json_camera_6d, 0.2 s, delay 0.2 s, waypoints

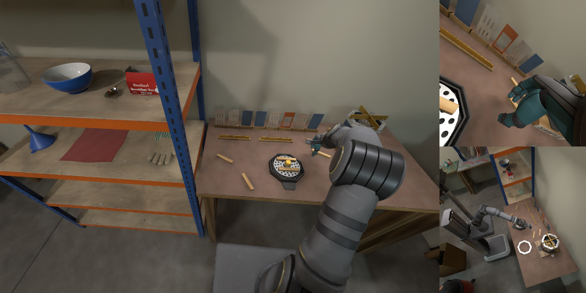R 417 17 787, -1 68 73, 34 -69 64, 35, tips 13 15 105, 18 63 106, 4 63 105. Base. Camera 668, 0 -68 -73
{"arm": {"position": [0.417, 0.017, 0.787], "rotation": [-0.939, -0.257, 0.228, 0.344, -0.688, 0.640], "gripper": 0.035, "thumb": [0.013, 0.015, 0.105], "index": [0.018, 0.063, 0.106], "middle": [0.004, 0.063, 0.105]}, "base": [0.000, 0.000, 0.000]}

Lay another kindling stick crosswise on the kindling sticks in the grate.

{"arm": {"position": [0.474, 0.016, 0.807], "rotation": [-0.861, -0.373, 0.346, 0.509, -0.633, 0.584], "gripper": 0.035, "thumb": [0.013, 0.016, 0.105], "index": [0.017, 0.063, 0.106], "middle": [0.004, 0.063, 0.105]}, "base": [0.000, 0.000, 0.000]}
